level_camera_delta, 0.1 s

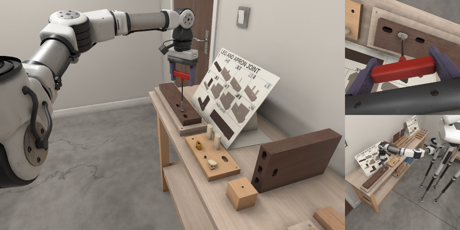R 34 307 779, 0 100 0, -75 0 66, 83. Base. Camera 507, -1 52 86, 100 2 0

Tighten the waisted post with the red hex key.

R501502498499481499486 B500500500
